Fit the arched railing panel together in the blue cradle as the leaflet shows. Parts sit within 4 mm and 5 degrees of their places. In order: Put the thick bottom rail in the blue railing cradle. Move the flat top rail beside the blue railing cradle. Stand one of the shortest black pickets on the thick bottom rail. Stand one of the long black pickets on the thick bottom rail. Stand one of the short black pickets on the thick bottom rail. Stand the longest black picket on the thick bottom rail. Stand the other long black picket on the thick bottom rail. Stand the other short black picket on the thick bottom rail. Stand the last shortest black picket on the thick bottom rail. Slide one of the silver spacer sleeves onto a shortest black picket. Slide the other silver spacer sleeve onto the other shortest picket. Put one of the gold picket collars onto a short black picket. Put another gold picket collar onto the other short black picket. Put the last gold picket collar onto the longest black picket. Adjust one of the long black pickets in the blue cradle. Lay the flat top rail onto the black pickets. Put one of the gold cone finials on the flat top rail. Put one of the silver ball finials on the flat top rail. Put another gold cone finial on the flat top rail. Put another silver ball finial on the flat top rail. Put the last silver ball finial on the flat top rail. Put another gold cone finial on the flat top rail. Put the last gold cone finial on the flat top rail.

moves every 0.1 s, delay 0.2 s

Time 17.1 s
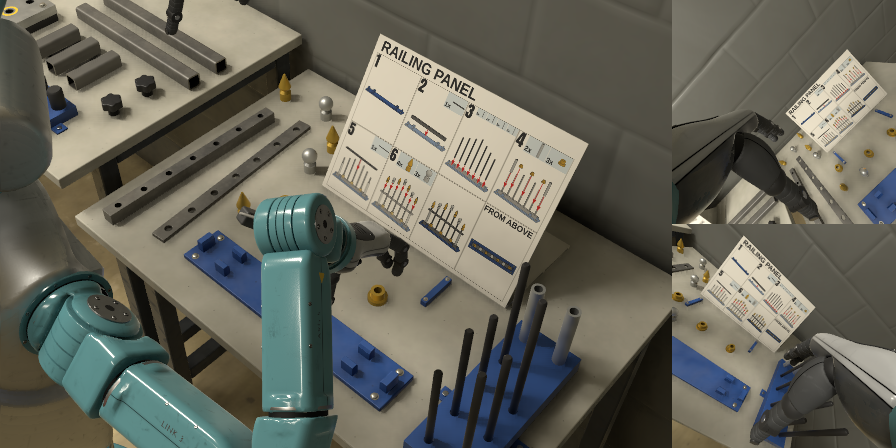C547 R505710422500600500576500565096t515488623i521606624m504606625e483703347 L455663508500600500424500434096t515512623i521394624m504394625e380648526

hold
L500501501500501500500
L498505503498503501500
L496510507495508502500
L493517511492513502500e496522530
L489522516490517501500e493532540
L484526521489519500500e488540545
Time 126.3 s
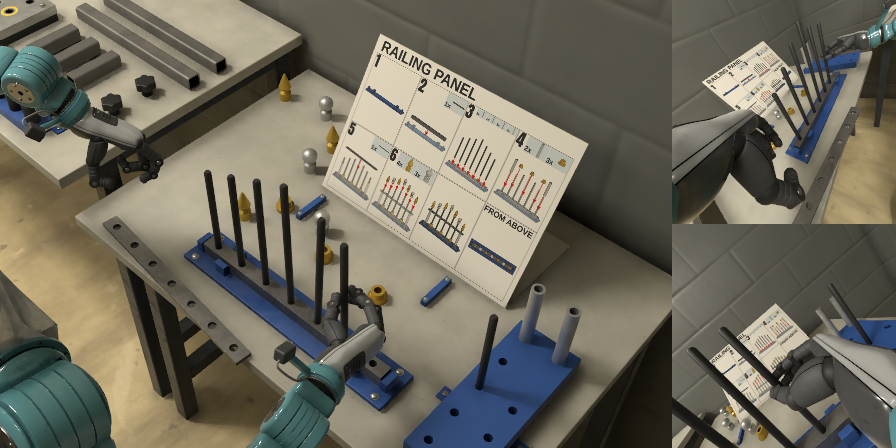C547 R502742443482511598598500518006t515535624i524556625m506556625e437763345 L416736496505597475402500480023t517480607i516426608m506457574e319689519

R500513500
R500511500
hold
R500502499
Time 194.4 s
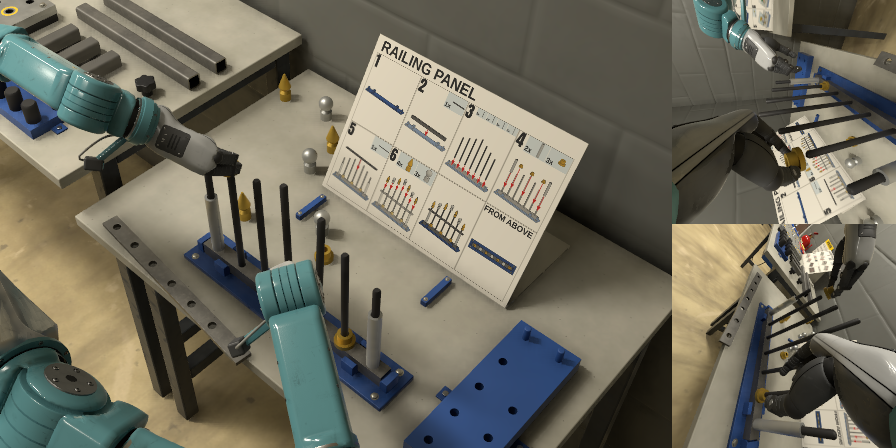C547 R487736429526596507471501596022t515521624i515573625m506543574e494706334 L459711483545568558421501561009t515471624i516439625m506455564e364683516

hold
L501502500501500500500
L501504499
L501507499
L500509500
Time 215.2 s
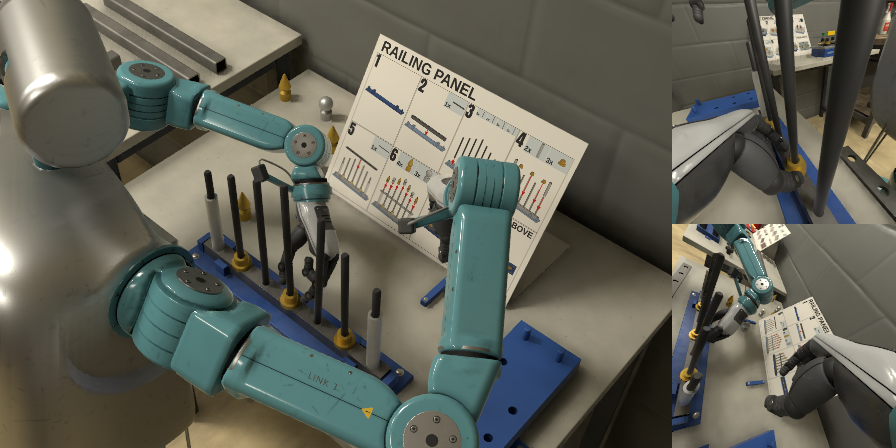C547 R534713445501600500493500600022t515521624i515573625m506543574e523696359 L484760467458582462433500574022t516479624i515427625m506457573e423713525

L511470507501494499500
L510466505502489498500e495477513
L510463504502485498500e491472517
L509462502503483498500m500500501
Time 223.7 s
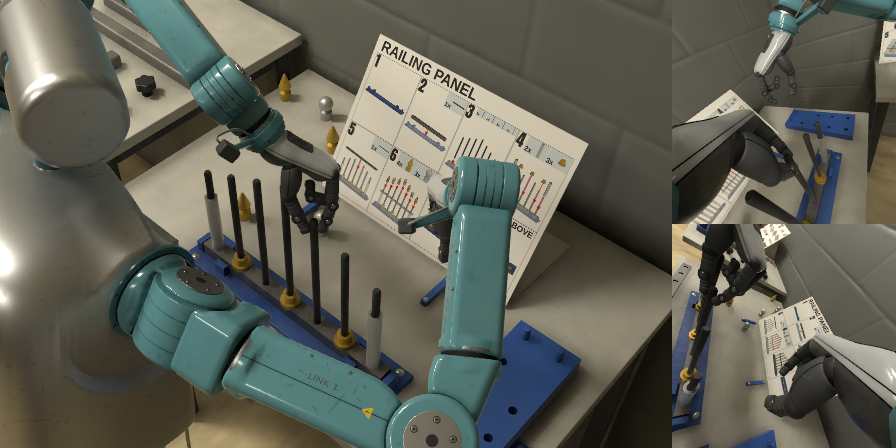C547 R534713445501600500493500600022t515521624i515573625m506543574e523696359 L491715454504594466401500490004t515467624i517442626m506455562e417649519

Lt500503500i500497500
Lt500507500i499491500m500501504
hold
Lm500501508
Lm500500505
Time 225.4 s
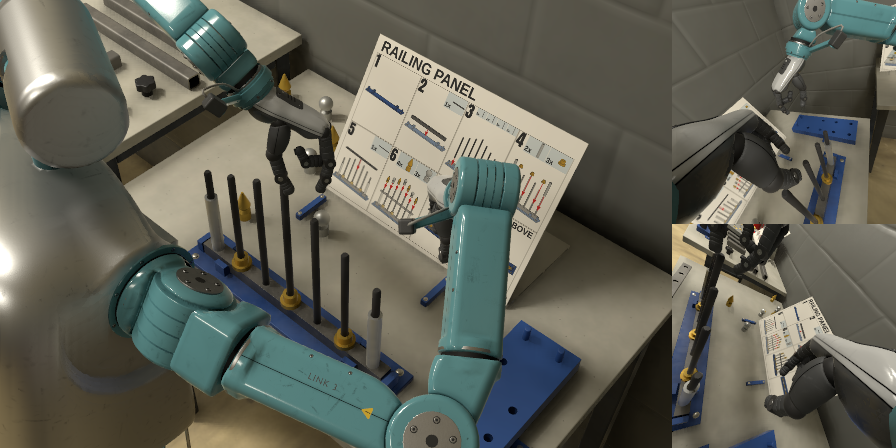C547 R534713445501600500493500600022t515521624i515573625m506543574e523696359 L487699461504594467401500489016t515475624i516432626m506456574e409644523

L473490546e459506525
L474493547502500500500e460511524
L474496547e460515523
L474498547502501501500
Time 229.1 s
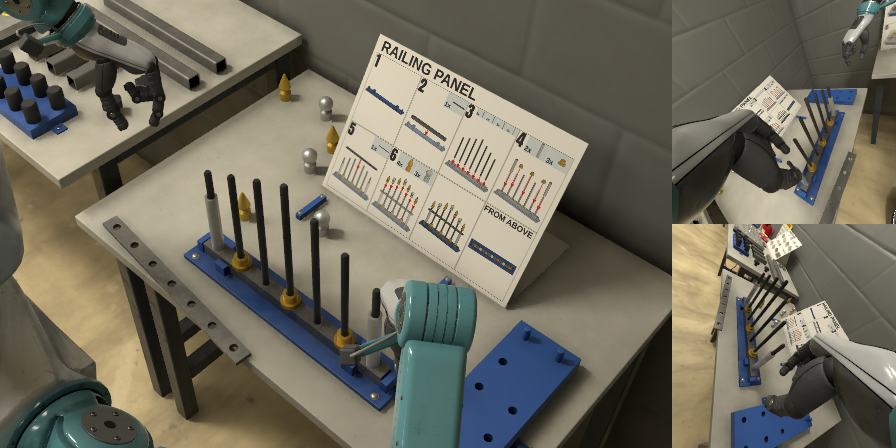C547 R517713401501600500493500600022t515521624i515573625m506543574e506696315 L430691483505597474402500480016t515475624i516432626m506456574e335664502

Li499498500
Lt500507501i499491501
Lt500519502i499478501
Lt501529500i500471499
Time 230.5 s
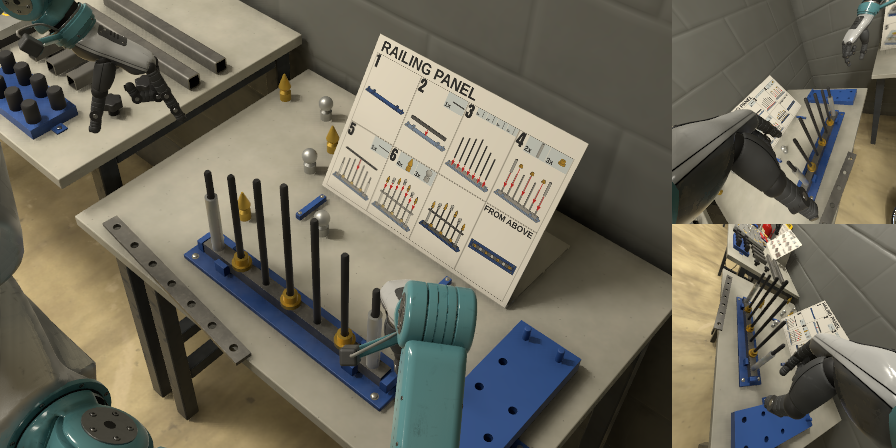C547 R517713401501600500493500600024t515520624i515575626m506543574e506696315 L430691483505597474402500480072t515512623i515394624m506456574e334664502

Rt500483497i500515497
hold
hold
hold
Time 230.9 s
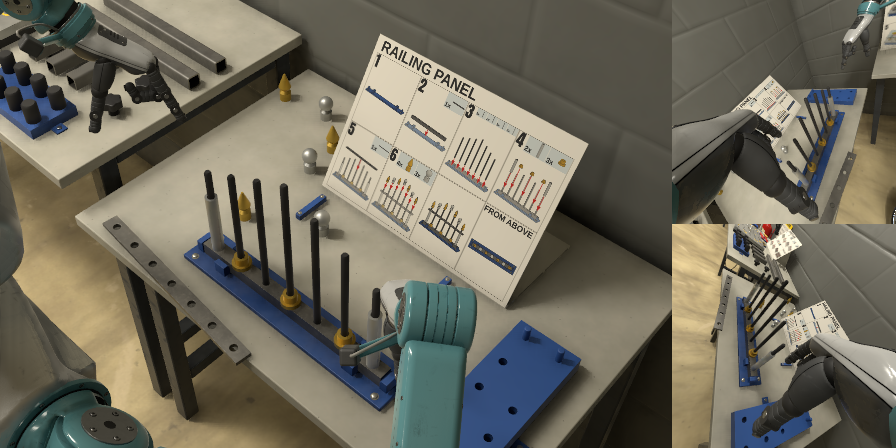C547 R517713401501600500493500600069t515490624i515604624m506543574e506696315 L430691483505597474402500480072t515512623i515394624m506456574e334664502

R492502506500501500500t500504501i500496501 L503506507500504500500t500491501i500504501
R483504512500502500500t500510501i500490501 L506512515500508500500t500485502i500509502
R475507519500503501500t500514501i500487501 L510520525500513500500t500486499i500512501
R471511523500505501500t500512497i500491498 L512524532500516500500t500488494i500513496
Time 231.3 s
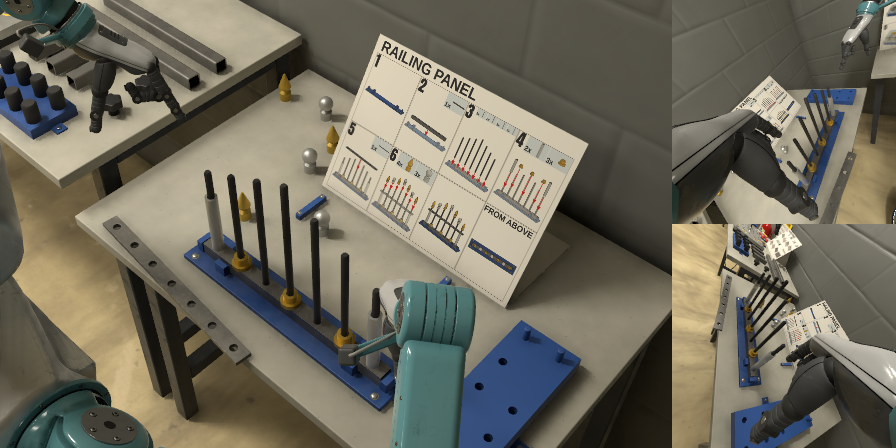C547 R516714401501600500493500600069t515489623i515603625m506543574e506697315 L430691484505597474402500482069t515510624i515396624m506456574e335665502

R467519525500508501500t500511492i500491490 L511527533500516500500t500489487i500511492
R466527526500511502500t501513484i501488483 L508529531500515500500t500489485i500511485
R467533525501513502500t500510486i501490485 L500534528501511500500t501491488i501511486
R468536524501515502500t500508491i501494493 L492538526501507499500i501509491e497517503
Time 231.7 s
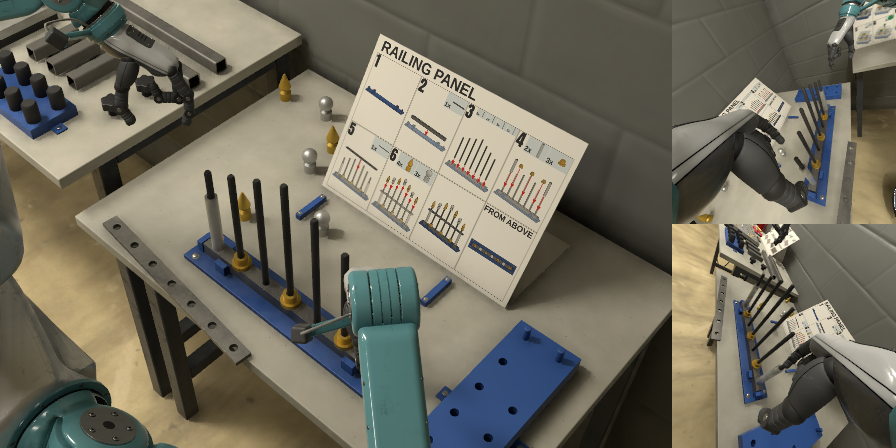C547 R502720412500600499503501600041t516508619i515584619m506543574e509703324 L435702497498596473400500505038t516489615i516415619m506456574e343673506

R469538523501516502500t499502499i499499500m500500499 L482542522t500496498i500503497e485517501
R470538522501516501500t500499499i500500499m500501500 L475544519500499500500t500499499i500501499
R471539522501516501500t500502498i500498498m500500501 L470545514500495500500t500497499i500502499
R471538522501517501500t501503498m500500501 L467545511500493500500t500499500i500501500
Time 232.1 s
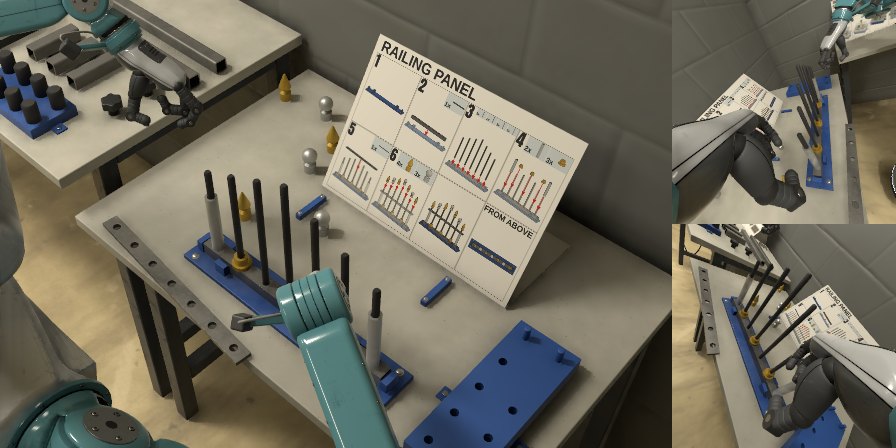C547 R489735422497600500524500597028t516517608i516577609m506543574e510714336 L430719507497597474401500514026t516481607i516425608m506456574e339681507

R470537522501518501500t500500499i500498500 L466544508501491500500i500502500
R470536522501518501500t500502500i500495500m500500498 L465543507501489500500i500500501
R471534521501518501500t500501500i500499500m500500499 L465543506500487500500
R471532520501518501500t500504499i500498499m500500499 L466543506500485500500i500499500
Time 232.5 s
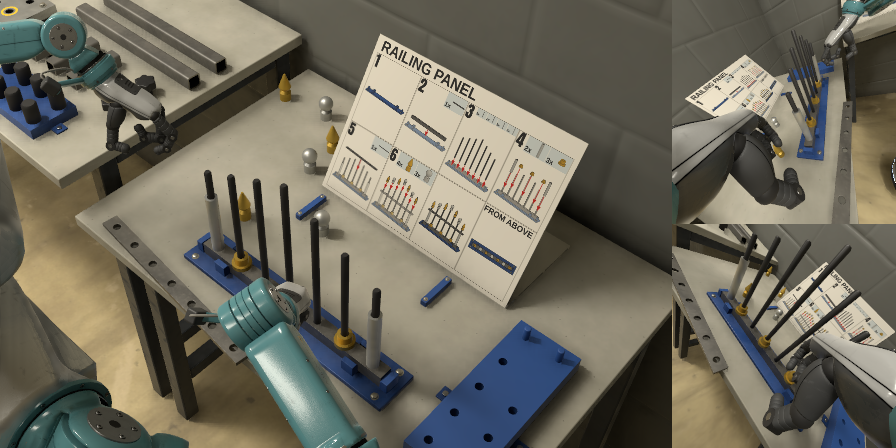C547 R478749430495600502544500590026t516519606i516575607m506544575e506725348 L419735512499597474400500505024t516480606i516426607m506456574e328687505

R472531519501518501500t501500500i500502500m500500501 L470541505500484500500
R474531517501517501500e471524527 L475537503500482500500
R481529512501513501500e478517516 L482530502500481501500
R488524507501508500500 L487524501500481501500
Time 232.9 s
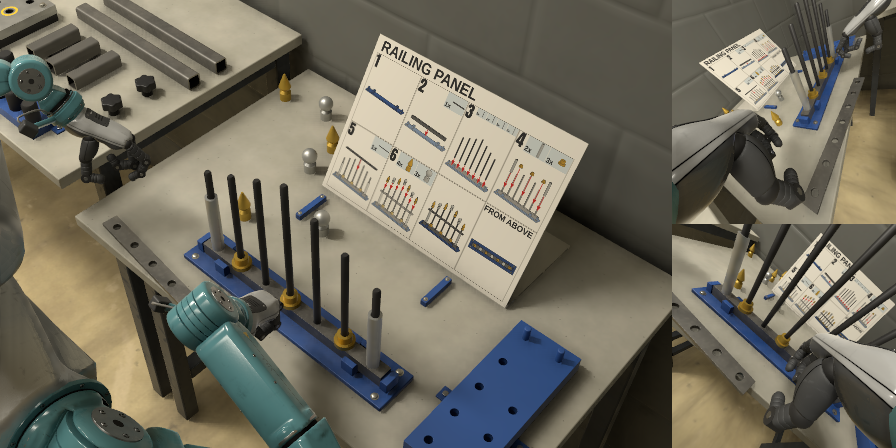C547 R465765440494600505569501573023t517520606i517573607m506544574e492742366 L404755515505597475402500481024t516480607i516426608m506456574e312693497

R495514503 L493519500500481500500
L496516500500480500500
L498515500500481500500
R500500500 L498516500500483500500
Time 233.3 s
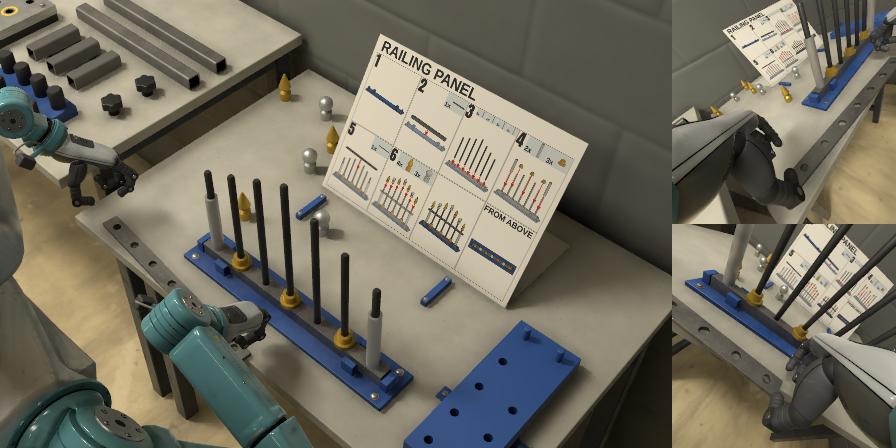C547 R461773443494600506576500565024t517520606i517574607m506544574e488745368 L399765515512597477411500455024t516480607i516426607m506456574e307694494

L498516499500487500500
L499514499501492499500
L500509500501496500500
L500503500500498500500
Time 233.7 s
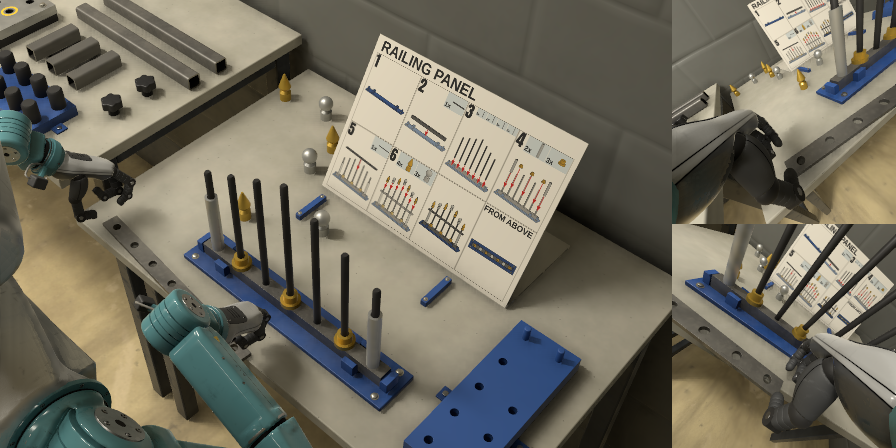C547 R461773443494600506576500565024t517520606i517574607m506544574e488745368 L399771515516597480423500437024t516480607i516426607m506456574e307695494

hold
hold
hold
hold
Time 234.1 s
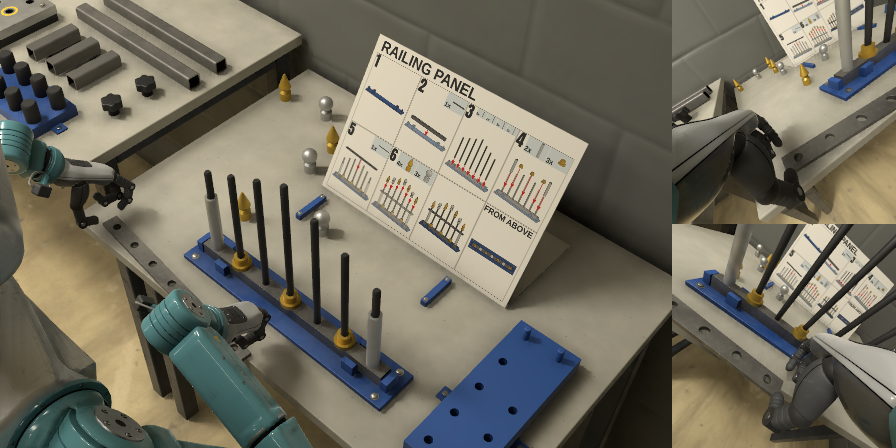C547 R461773443494600506576500566024t517520606i517574607m506544574e488745368 L399773515517597480424500435024t516480607i516426607m506456574e308696494

hold
R501500501
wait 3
R500507499 L501508501
R500514499 L501515501
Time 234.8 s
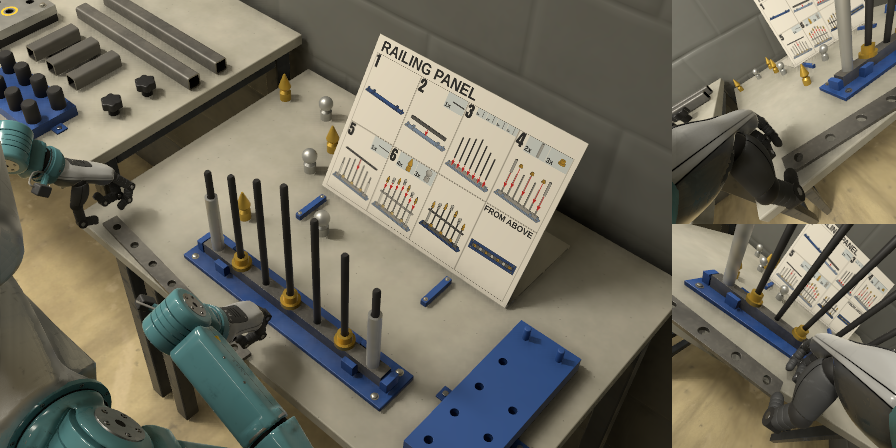C547 R461773443494600506576500566024t517520606i517574607m506544574e488745368 L399773515517597481424500435024t516480607i516426607m506456574e308695494

R500518499500501500500 L501518500e509502506
R500515500 L500515501
R500510500 L500509501500501500500
hold
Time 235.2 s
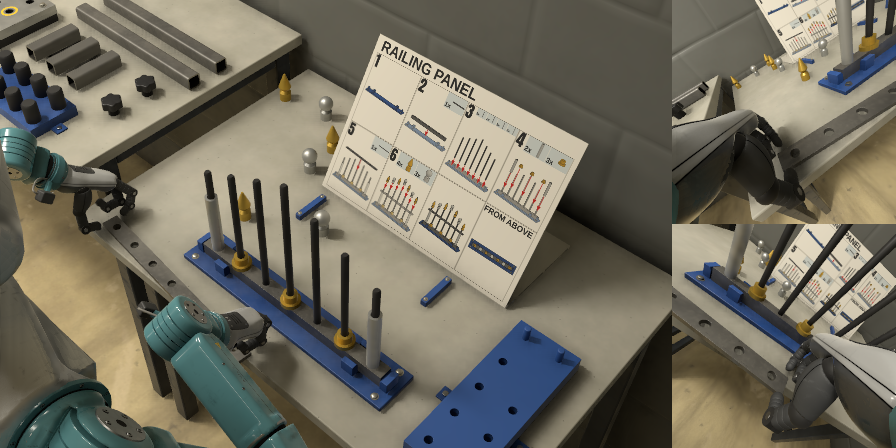C547 R461778443494600506576500565024t517520606i517574607m506544574e487746366 L399779515517597480424500435024t516480607i516426607m506456574e311696496

hold
hold
Rt500504500i500496501 Lt500495500i500505500
hold
Ri500496501
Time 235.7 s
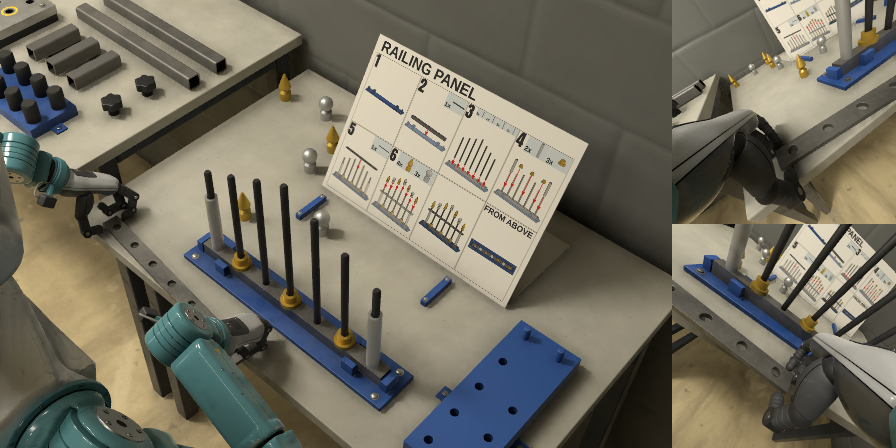C547 R461780443495600507576500565024t517520606i517574607m506544574e487747365 L399780515517597480424500435024t517480606i517426607m506456574e311697496

Rt500503500i500495500 Li501505500
Rt500503500
Ri500501500 Lt500498500i500499500
Rt500499500i500500501 Lt500497500
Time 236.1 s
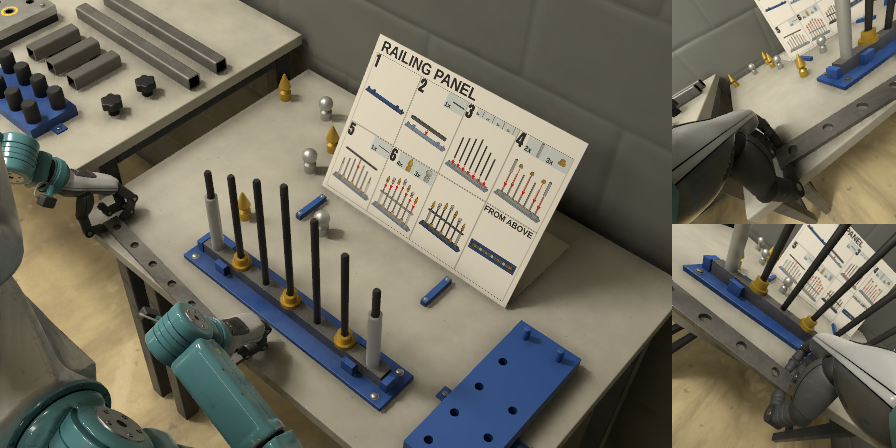C547 R461780443495600507576500565018t517524606i517569607m506544574e487747365 L399780515517597480424500435017t517476606i517431607m506456574e311697496

Rt500502499i501496499m500500499 Lt499498500i500504499
Rt500506497i501491497m500500497 Lt500494498i501509497m500500497
Rt501510496i502489495 Lt500491497i502512496
R499499500t501509497i502490496m500500497 L499500500m500500497
R499496500t501511497i502489496m500500497 L499497500t501489497i502512496m500500497
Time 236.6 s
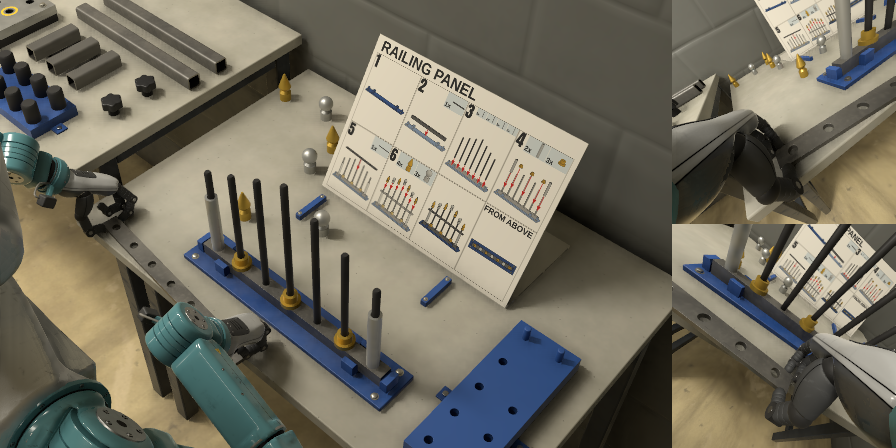C547 R461780443495600507576500565015t517526606i517567607m506544573e487747365 L399780515517597480424500435015t517474605i517433607m506456573e311697496

R500492500m500500497 L500494500t501491497i502510496m500500497
R500489501t501511496i502488495m500500497 L500491500t500495498i501507497m500500497
R501485500m500500497 L501485499t500493497i501508496m500500497
R501478500 L501479499t500492497i501509496m500500497
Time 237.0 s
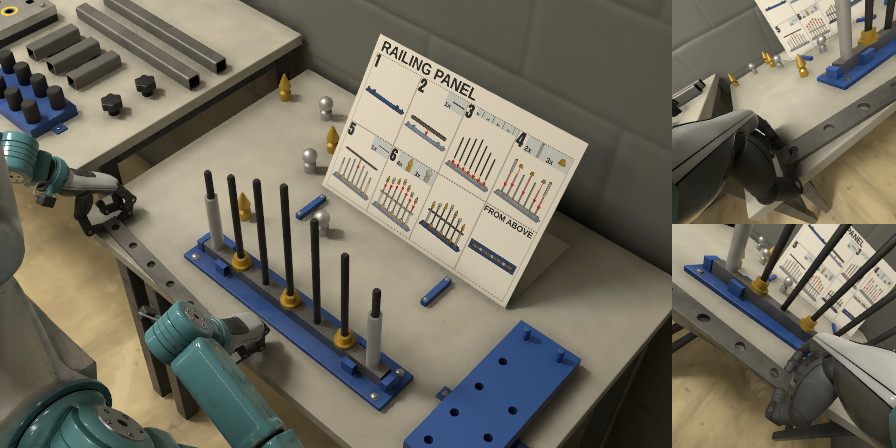C547 R461778443494600506576500565014t517526607i518566608m506544569e487746366 L399779515517597480424500435014t518474606i518433608m506456568e310696496

R503469499m500500497e507490510 L504468498t501491496i502510495m500500497
R506459498e510485513 L506458497500499500500t501490496i502511495m500500497
R509450497500499500500e511483515 L508450495t501489496m500499498
R510445497m500501498e521469519 L509445495
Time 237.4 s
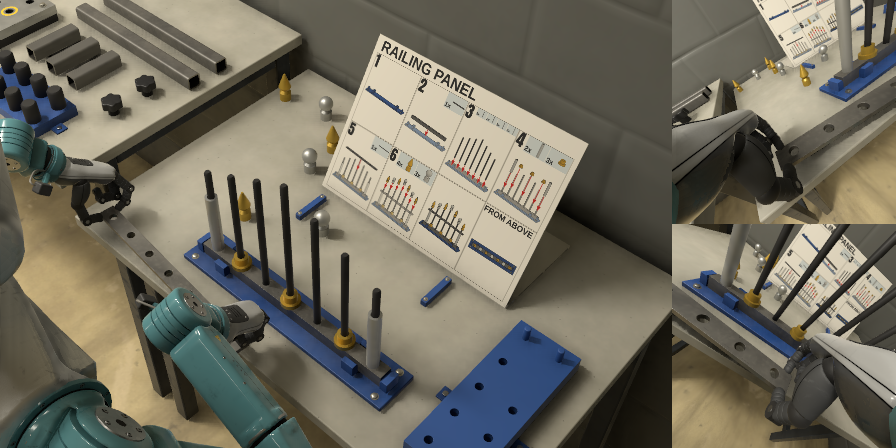C547 R462768443495600507576500565014t517526607i518566608m506544565e490743370 L400768515517597480424500435014t517474607i517433608m506456564e307693494

R511443496e535445520 L510443494
R513441496e539431517 L512442494500499500500
R514441495e532433510 L513442493
R515442494499499501500e523441502 L514443492
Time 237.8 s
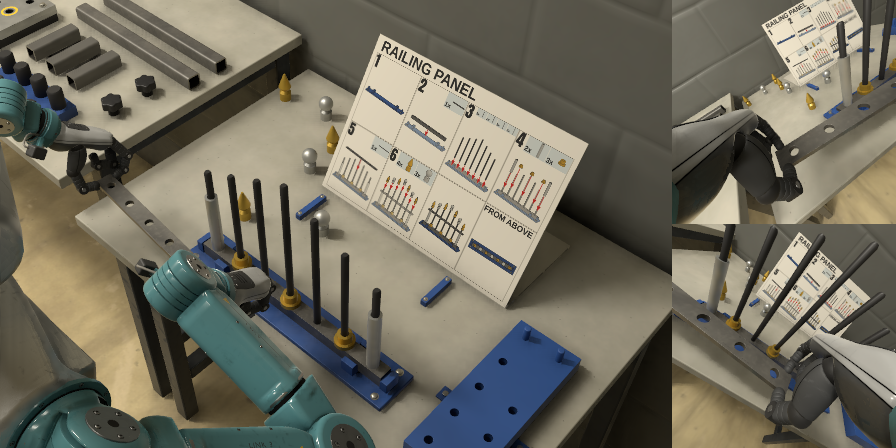C547 R466746441495600507575499566015t517526607i518566608m506545563e502723377 L403746513517597481425500434015t517474607i517434608m506455563e306690493

R518443494e520442492 L516444492
R521444494500499500500e518440484 L519444491500499500500
R527447494500498500500e515440473 L523447490500498500500
R532452493e512446464 L528452488499498500500
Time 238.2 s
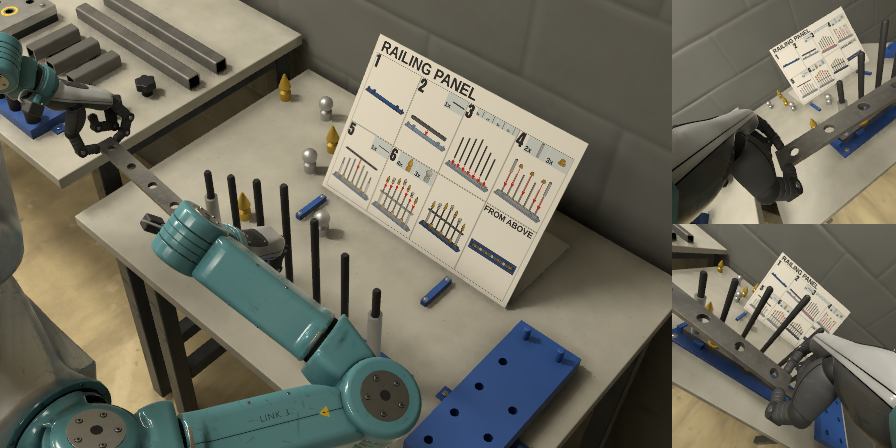C547 R472725439494600506575500566015t517526607i518566608m506545563e509705376 L408725510517597481425500434015t517474607i517433608m506455563e309686495

R538460492500498501500e508458458 L534461487499498500500
R543471491500498501500e505478460 L539472486500498501500
R548479491500497500500e503493465 L543480485501497500500
R552485491500497500500e502502469 L546485484500497500500
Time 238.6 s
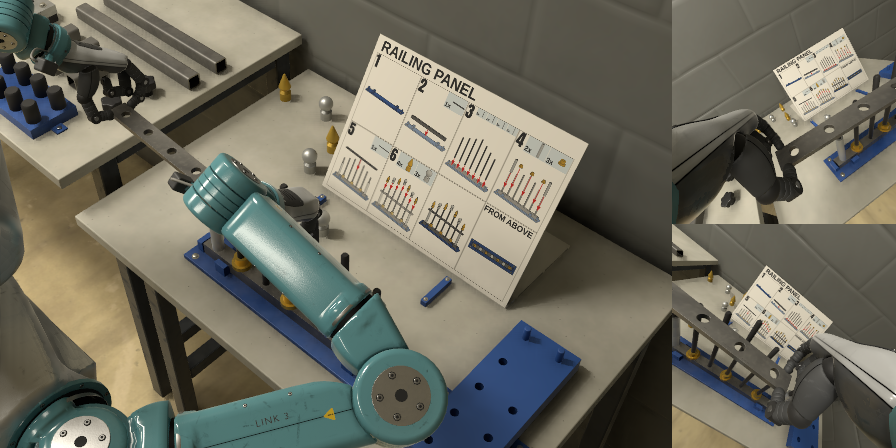C547 R487704435493600506573501569015t517526607i518566608m506545563e514681358 L422705504517596480427499431015t517474607i517433608m506455563e327675503

R550491492500498500500e501504475 L544491485500498500500
R544498493500498500500 L539498487500498500500
R532505495 L528505491
R519510498500499499500 L517510495500499499500
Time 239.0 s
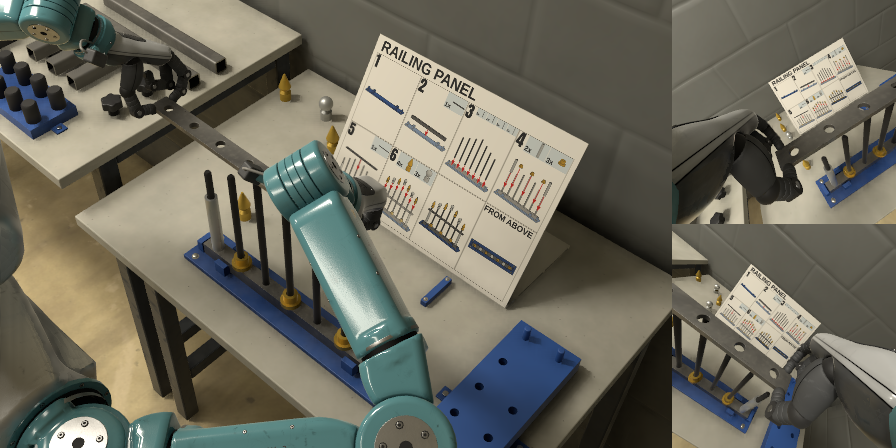C547 R508699432493600505570501571015t517526607i518566608m506545563e514683347 L440700498517597481430498429015t517474607i517433608m506455563e346669505

R508510499 L507509498
R502505500 L502505499
R500501500500500500500
hold
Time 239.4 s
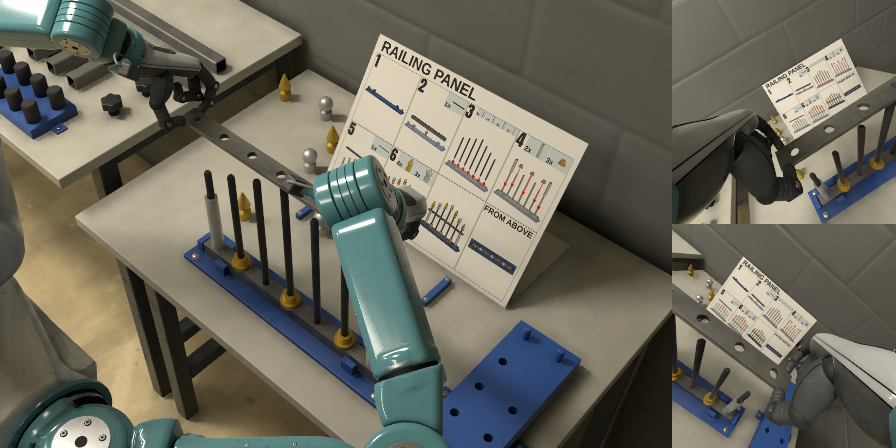C547 R515703431493600505569501572015t517526607i518566608m506545563e514685344 L446703496518597481431498428015t517474607i517433608m506455563e350669506

R499499500
hold
R499501501500500501500 L500500500500500501500
R500504501 L500502501
R500508501 L500507501500500501500
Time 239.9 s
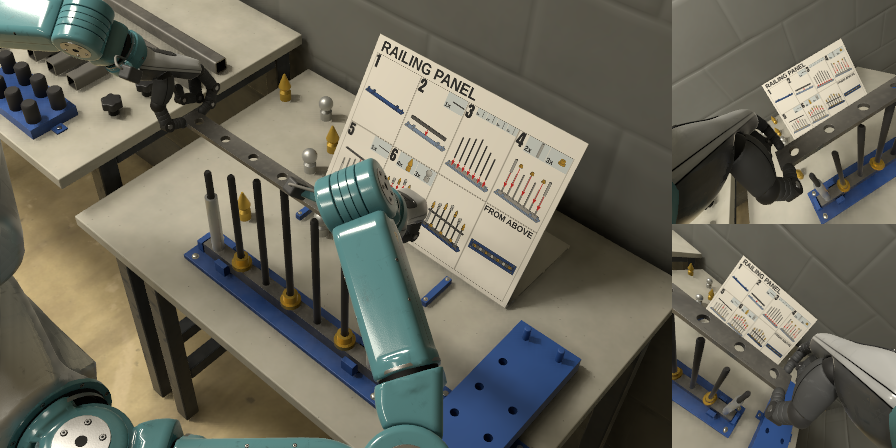C547 R515703431493600505569501572015t517526607i518566608m506545563e514685344 L446703496518597481431499428015t517474607i517433608m506455563e350669506

R500510500 L500510500
R500507500 L500507499
R500502500
hold
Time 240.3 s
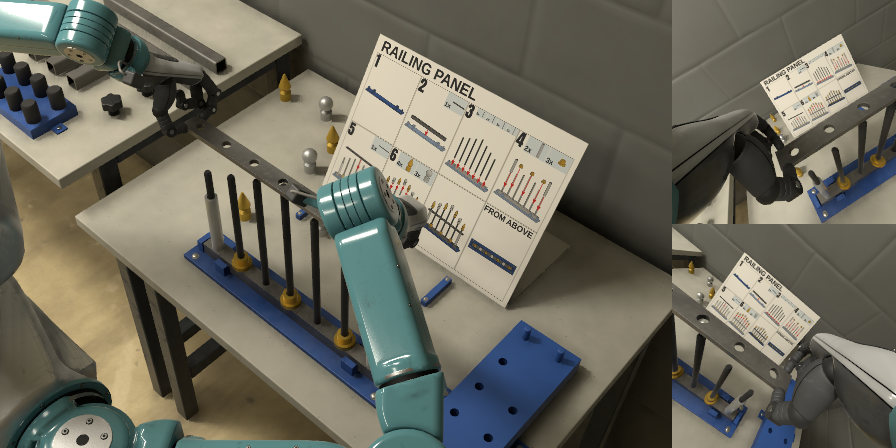C547 R516707431492600505569502572015t517526607i518566608m506545563e515687344 L446707496517597481431498428015t517474607i517433608m506455563e350671506

R499499500
hold
R499500500 L500500500
R499502500499500501500 L500502500
R499505500 L500505500
R500509500 L500510500
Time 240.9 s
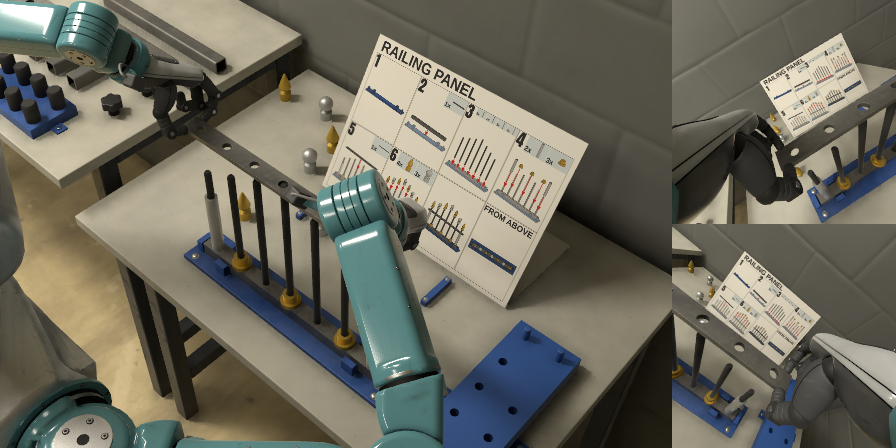C547 R516708431491600505569502572015t517526607i518566608m506545563e515687344 L446708497517597481431498428015t517474607i517433608m506455563e350671506

R500513500 L500513499
R500515500 L499515499
R499515500 L499515500
R499515500 L500515500
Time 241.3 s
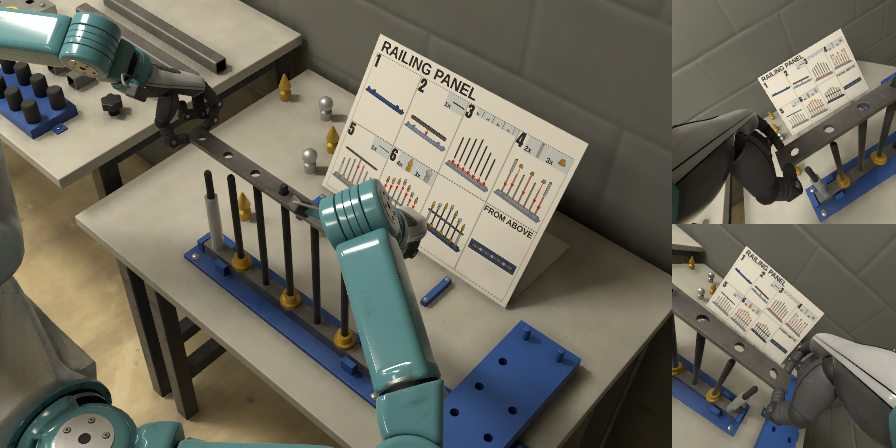C547 R516713431491599504569503572015t517526607i518566608m506545563e514690343 L446713496517597481431497428015t517474607i517433608m506455563e350674507

R500515500 L500515500e500505501
R500516500 L500515499e499504501
R499515500e499503495 L500515499e502504502
R499515499 L500515499e501507501
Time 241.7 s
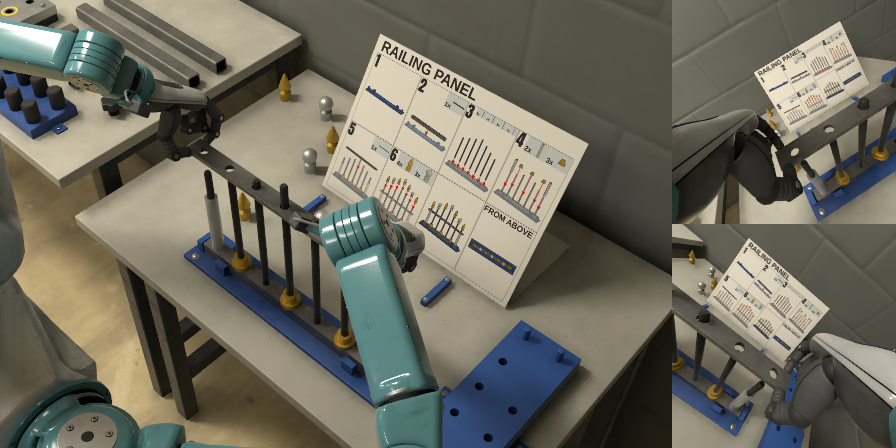C547 R516720431491599504569503572015t517526607i518566608m506545563e514693341 L446720497517597481431498428015t517474607i517433608m506455563e350676507

R499514500 L500515499e501507501
R499515500 L499515500e500507501
R500511500 L500510500e500505501
L500504499500500500500e501501500
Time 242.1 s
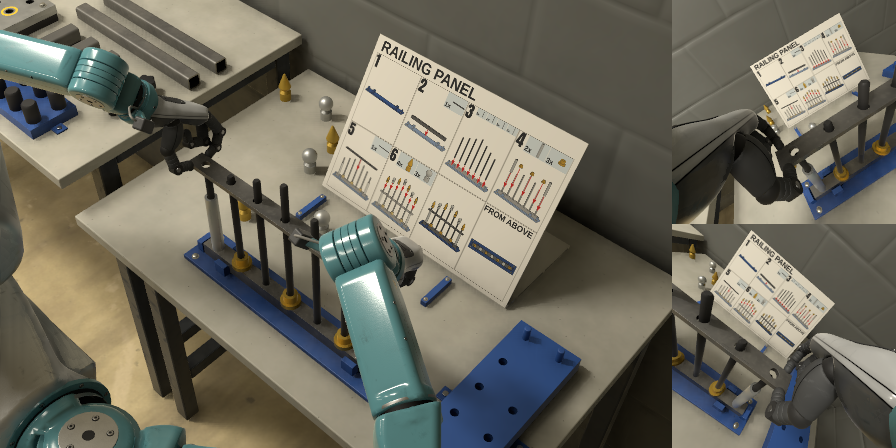C547 R515727431491599504569503572015t517526607i518566608m506545563e514694340 L446727497517597481431497428015t517474607i517433608m506455563e350679508

hold
hold
hold
hold
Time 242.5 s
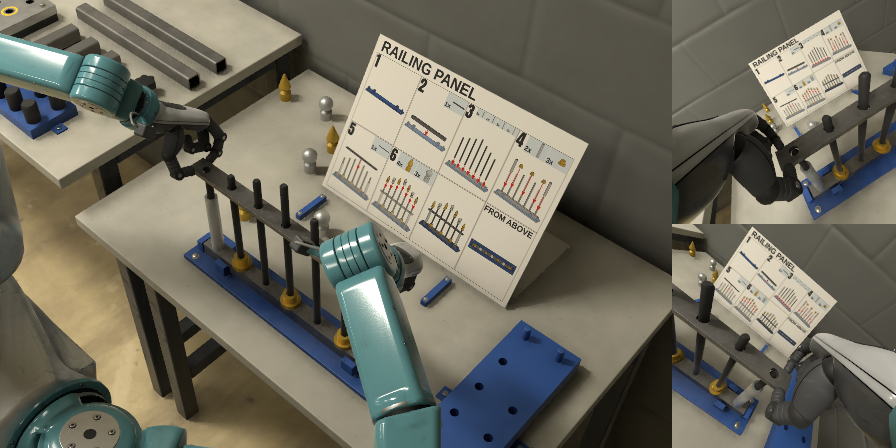C547 R515728431491599505569503572015t517526607i518566608m506545563e514695339 L446728496517597481431497428015t517474607i517433608m506455563e350679508

R500501500500500499500 L500501500
R500503500 L500503500
R500507500 L500508500
R500510500 L500510500
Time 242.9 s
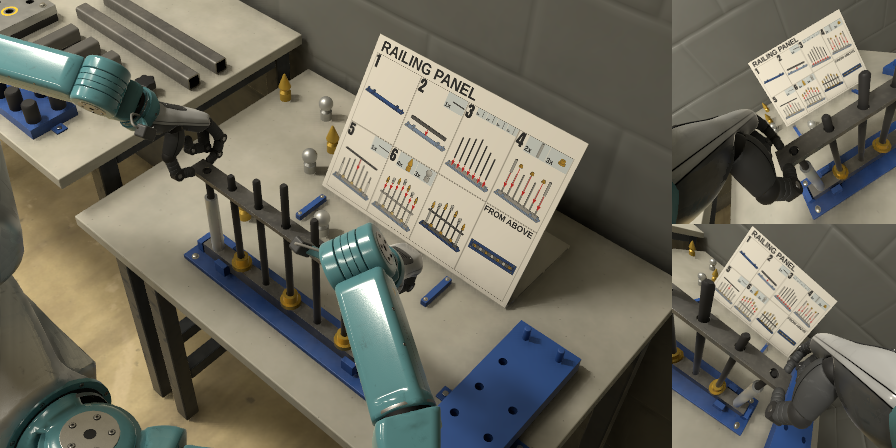C547 R516729431492600505569502572015t517526607i518566608m506545563e514695339 L446729496517597481431497428015t517474607i517433608m506455563e350680508

R500513500 L500512500
R500513500 L500513500
R499514500 L500514500
R499513500 L500514500
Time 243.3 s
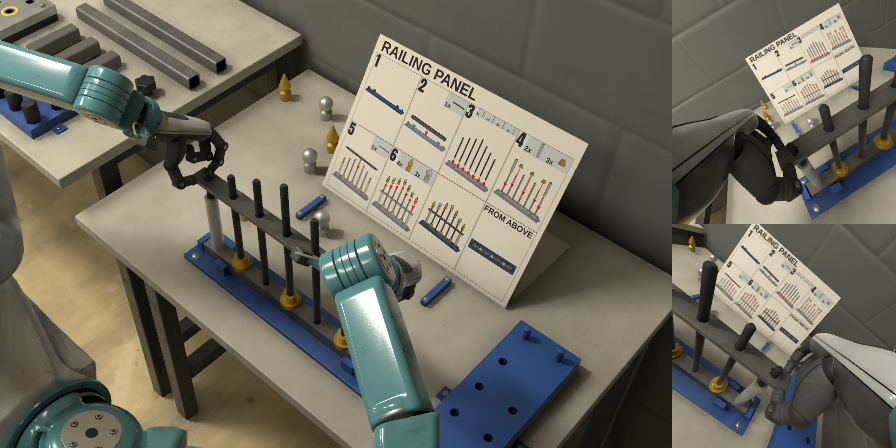C547 R516735431492600504569503572015t517526607i518566608m506545563e514697339 L447734497517597481431497428015t517474607i517433608m506455563e350683508

R499513500 L500514500
R500511500 L500512499
R500507500
L500501499
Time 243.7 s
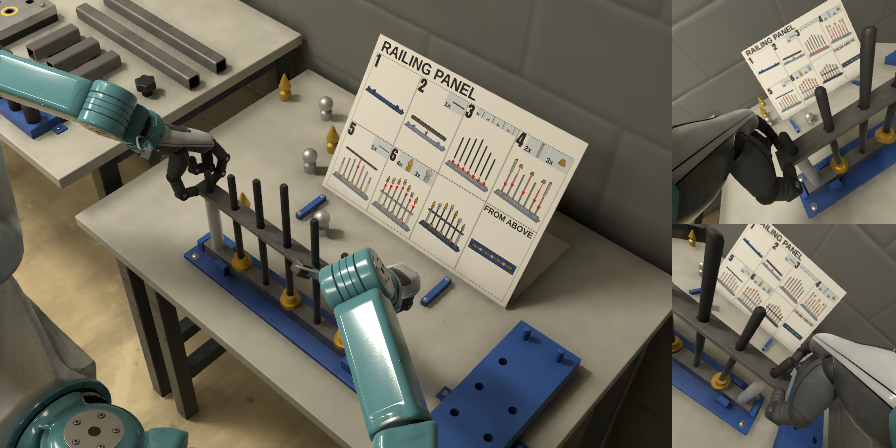C547 R516741431492600504569503572015t517526607i518566608m506545563e513699338 L447740497516597480431497428015t517474607i517433608m506455563e351686508

hold
R499501500
L499501500500500500500
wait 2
R500502499t501506498i501494498 L499502500t501494498i501506498
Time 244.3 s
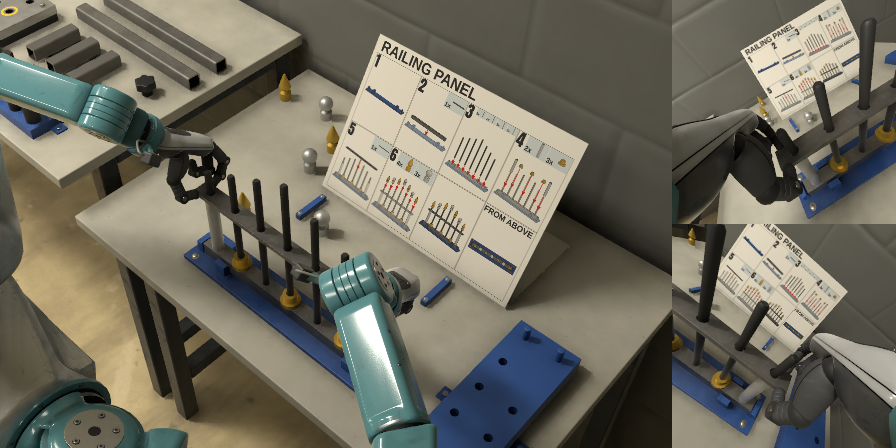C547 R516741431492600505569502572015t517526607i518566608m506545563e513700338 L447741497517597481431498428015t517474607i517433608m506455563e351686508

R501502499t500500501i500499500 Lt499500500i500501500
Rt500499500i500501500 Lt500501500i500499500
R501501499500500500500t500498500i500502500 Lt500502500i500498500
Rt500497500i500502500 Lt500503501i500498500
Rt499497500i499503500 L500500501t499504501i499497500
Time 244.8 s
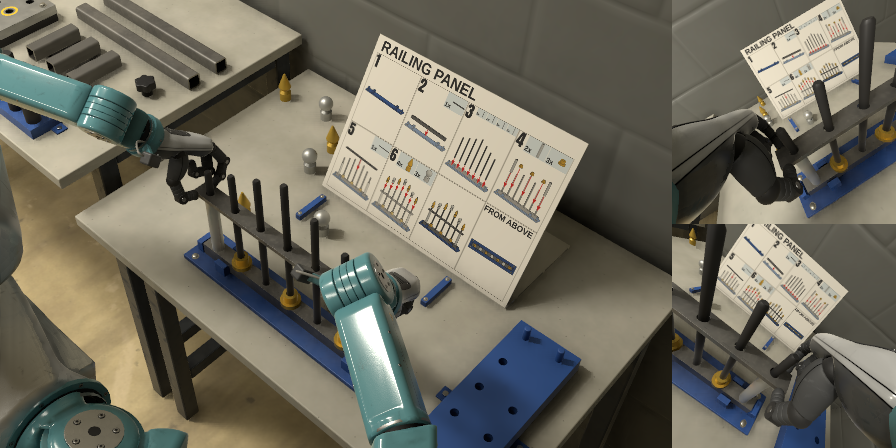C547 R516741431492600505569502572017t517525607i518568608m506545563e513700338 L446741497517597481431498428017t517475607i517432608m506455563e350686508

Rt499493500i499508500m500499504 Lt499507500i499492499m500501504
Rt499495499m500498507 Lt499505499i499493499m500500506
Rm500498507 Li500496500m500500506
Ri499501500m500500506 Lm500500506
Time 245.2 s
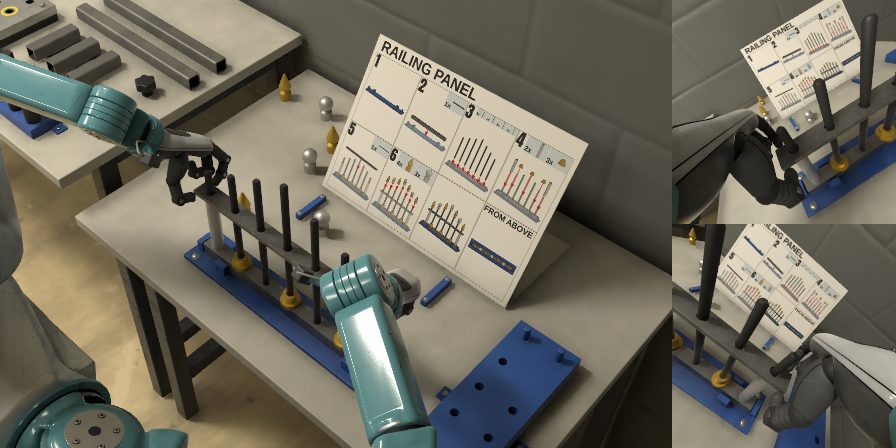C547 R516741431492600505569502572026t516518607i517575608m506543567e513700338 L446741497517597481431498428027t516482607i516425608m506456567e350686508

Rm500501505 Lm500501505
R502498498 L497498502m500501504
R506495494 L493495506
R511492490 L489492510e487493499
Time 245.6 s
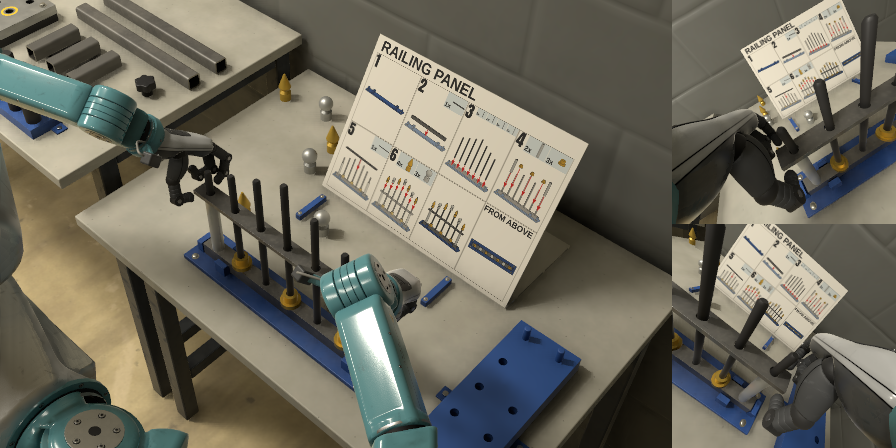C547 R516741431492600505569502572027t516518606i516576608m506543573e513700338 L446741497517597481431498428027t516482607i516424608m506456573e350686508

R514490487 L486490513
R513489486 L483490513
R508488488500499500500 L480491511500502500500
R499484490500497501500 L474493505500506500500
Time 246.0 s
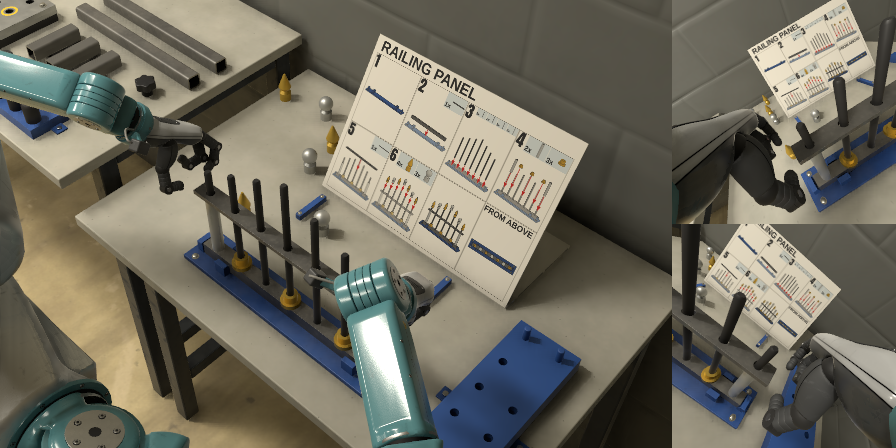C547 R521737425492600505569502572027t516518606i516576608m506544574e512698332 L440737502517597481431498428027t516482607i516424608m506457574e343684508

R488477490501494501500 L466496497500511500500
R478472490502491502500 L460499491500514500500
R470470490502489502500 L456501488500515499500
R467470490502488503500 L461501489500514499500
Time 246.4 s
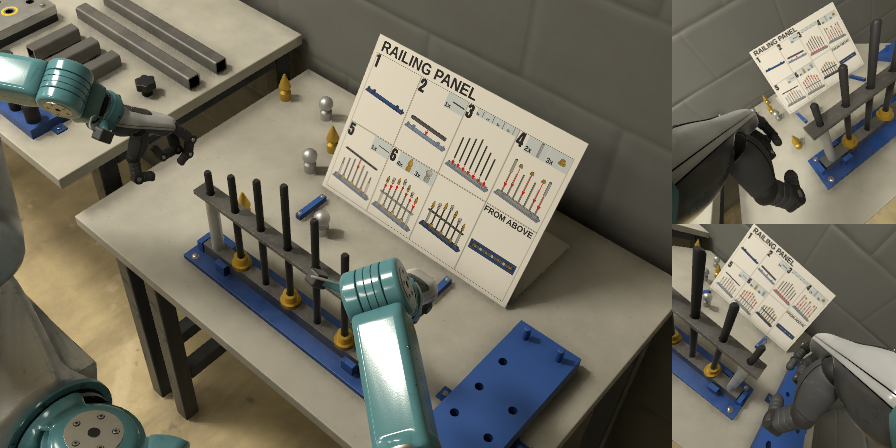C547 R517728421490599506563502578027t516518606i516576608m506544574e511695327 L427735502515597479422498438027t516482607i516424608m506457574e327685504

R467471490502487503500 L470501492500511500500
R473475491502488503500 L482500496500507501500
R481481493501491503500e498491494 L492501499
R489488495500494502500
